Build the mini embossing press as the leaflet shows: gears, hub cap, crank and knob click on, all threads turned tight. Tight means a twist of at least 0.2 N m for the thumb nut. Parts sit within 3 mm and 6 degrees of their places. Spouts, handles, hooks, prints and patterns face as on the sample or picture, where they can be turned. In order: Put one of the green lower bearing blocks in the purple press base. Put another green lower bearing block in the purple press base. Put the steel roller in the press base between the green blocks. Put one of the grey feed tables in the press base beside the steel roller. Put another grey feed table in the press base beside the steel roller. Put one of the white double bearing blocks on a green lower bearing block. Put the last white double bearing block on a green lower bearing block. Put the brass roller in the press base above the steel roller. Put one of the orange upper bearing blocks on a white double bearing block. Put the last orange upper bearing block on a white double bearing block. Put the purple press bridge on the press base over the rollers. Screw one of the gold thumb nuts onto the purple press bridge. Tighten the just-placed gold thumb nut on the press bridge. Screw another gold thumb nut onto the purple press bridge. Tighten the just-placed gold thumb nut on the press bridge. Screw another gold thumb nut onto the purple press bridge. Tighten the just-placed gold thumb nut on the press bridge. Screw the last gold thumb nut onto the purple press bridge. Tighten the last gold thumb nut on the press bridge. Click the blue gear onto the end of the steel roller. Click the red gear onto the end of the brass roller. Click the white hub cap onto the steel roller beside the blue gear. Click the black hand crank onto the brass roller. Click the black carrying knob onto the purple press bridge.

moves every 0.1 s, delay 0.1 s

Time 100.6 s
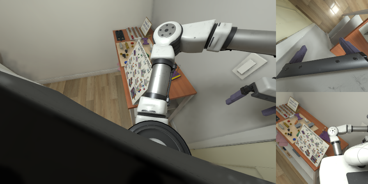C556 R605581292500600500407500537110e527540335 E522556

hold
R495497501
R490494504
R484491507
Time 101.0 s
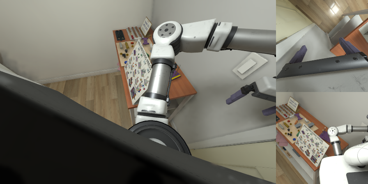C556 R604580292501600500407500537110e527540335 E522556

R480489508
R482490507
R487493505
R494497503
